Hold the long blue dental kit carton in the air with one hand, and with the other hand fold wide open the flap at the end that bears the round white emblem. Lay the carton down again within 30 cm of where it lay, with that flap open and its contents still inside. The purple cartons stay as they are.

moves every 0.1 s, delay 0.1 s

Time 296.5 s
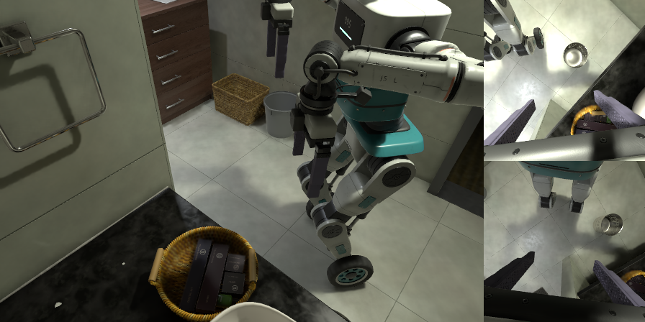C541 R522600471500600500510500401128e525545545 L534625385500600500510500400128e605558360

hold
L500500499
L499500497
L498500493501501501500
L497500488501503503500e507507498
L496500484502504503500e508507498
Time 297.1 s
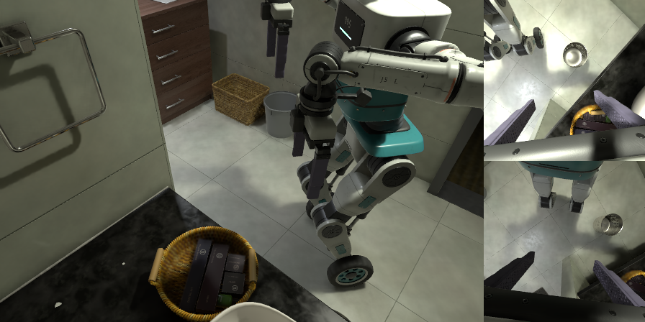C541 R522600471500600500510500401128e525545545 L534625383500600501509501400128e605559360

L495501481502504503500e506510498
L494503477502506504500e509515497
L493504475502507505500e508517497
L493506475502508505500e506518497
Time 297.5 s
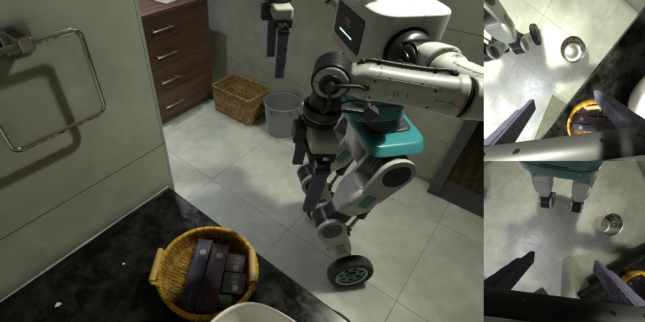C541 R522600471500600500510500401128e525545545 L531625375494600504502504400128e609564359

L492509476502510505500e503520497
L491511477502512505500e500522497
L490514479502513505500e497521498
L489515481501514505500
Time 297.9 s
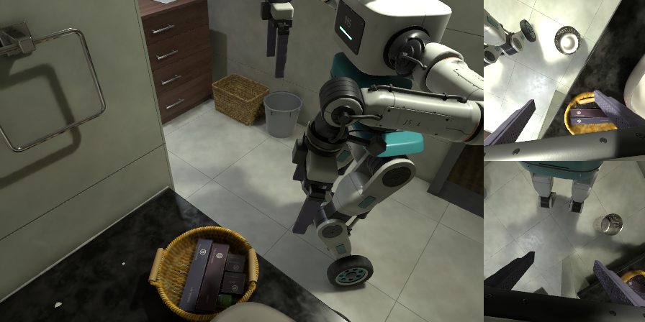C541 R522600471500600500510500401128e525545546 L528629364487599510486508401128e610573357

L487515484500515504500e491521498
Re500497500 L485514488499516504500e487520499
L484514490498516504500e485515499
L484512492498516504500e485512500
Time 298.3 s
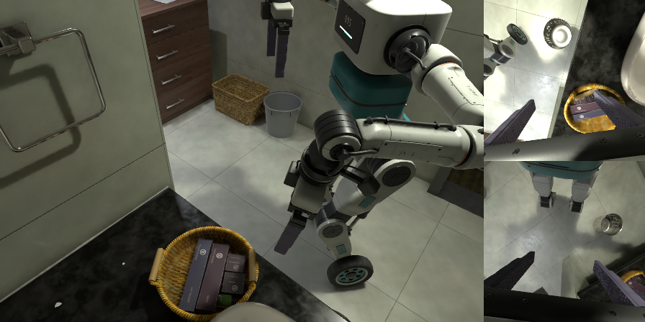C541 R522600471500600500510500401128e525545546 L522636357484597515463508408128e606582357

L484510494498516503500e484509501
L485508495497515503500e484506501
L486506496497513502500e487505502
L488504497497510502500e488502501
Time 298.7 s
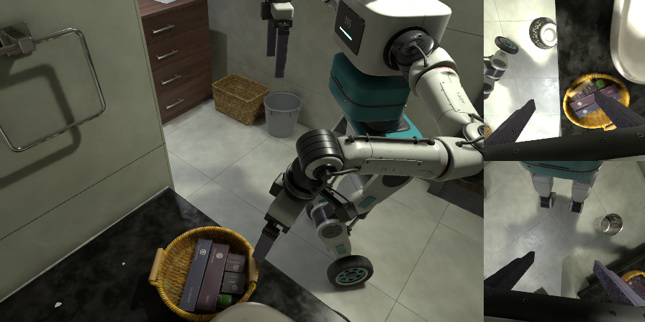C541 R522600471500600500510500401128e525545546 L515640354483597517441504420128e599587358

L491502497497508502500e492501501
L493501498498506501500e493501501
L496501499499504500500e495500501
hold
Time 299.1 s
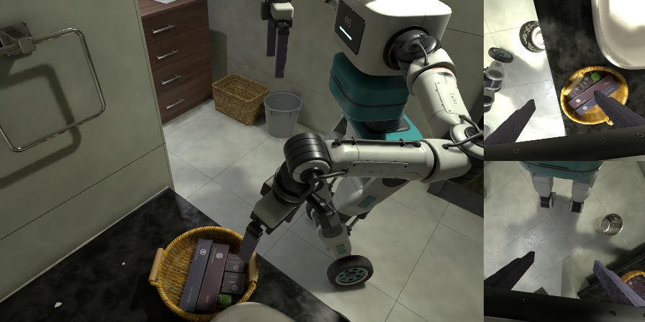C541 R522600471500600500510500401128e525545546 L510642353483597516430500428128e594588358

hold
hold
L497501501499502500460
L494502502499505499460
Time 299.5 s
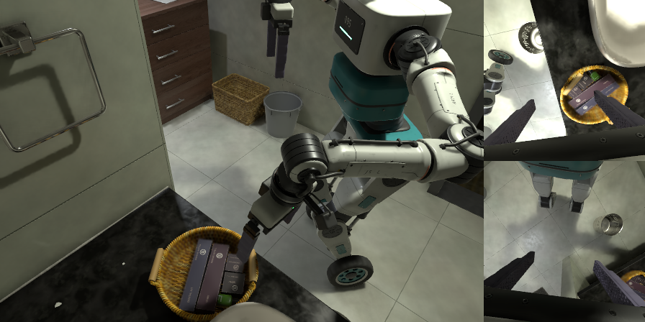C541 R522600471500600500510500401128e525545546 L510642353483597515429499430128e594588358

L490504504498508498460
L486506505496511497460
L482507506495514497460
L479508506495517497460
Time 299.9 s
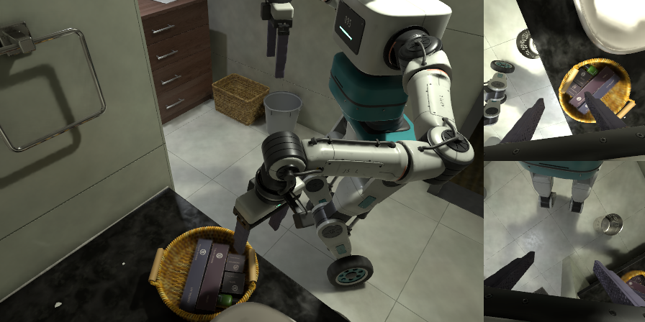C541 R522600471500600500510500401128e525545546 L505644355489598513419499441076e586590360

L479509506494517496474
L478508507494517497500
L478508507494517498500
L478508506493517498500
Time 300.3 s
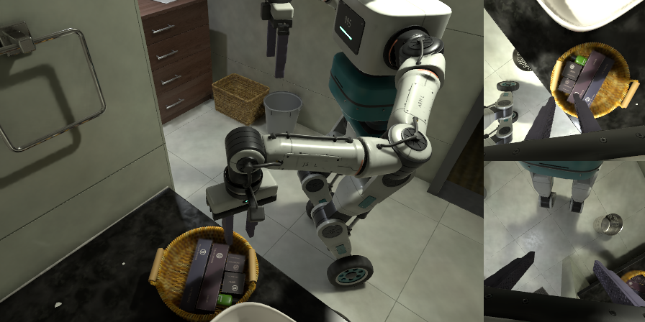C541 R522600471500600500510500401128e525545546 L495648358497600507407499465039e572593366

L477508505493517498500
L477508505493517499500
L477508506493517500500
L477508506494517500500
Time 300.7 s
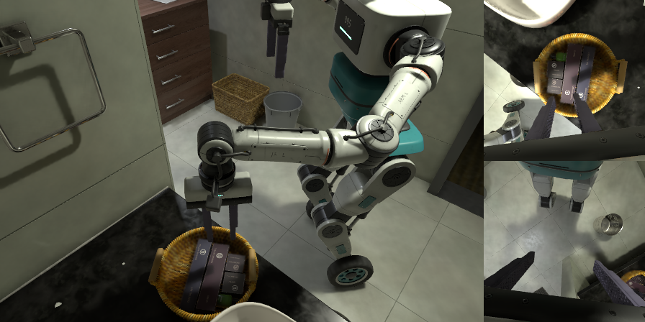C541 R522600471500600500510500401128e525545546 L485651361500600497400500491039e560593374

L479507505494515500500
L482506504495513501500
L488504503496510501500
L492502502497506500500
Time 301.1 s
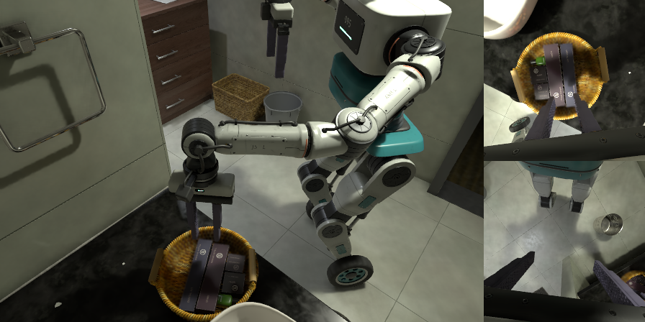C541 R522600471500600500510500401128e525545546 L477654363499599490401500513039e552593380

L496501501
hold
hold
hold
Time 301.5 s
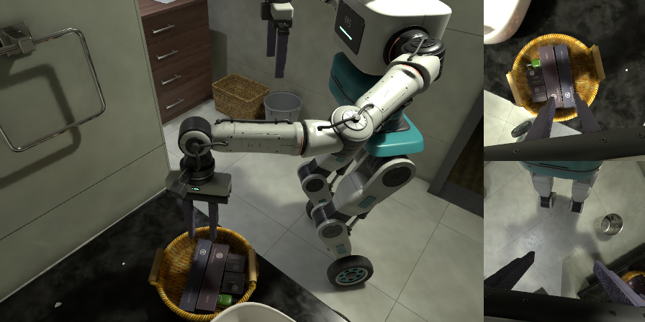C541 R522600471500600500510500401128e525545546 L475655363498599488401500517039e550593382

L499507501
L498514502500499500500
L497522504500497500500
L497528505500497500500
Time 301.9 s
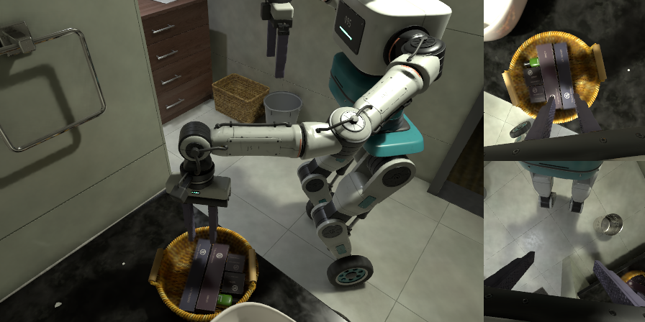C541 R522600471500600500510500401128e525545546 L475659364498599488401500515039e550594383

L497528505500497500500
L497525503500497501500
L498520502
L499514500
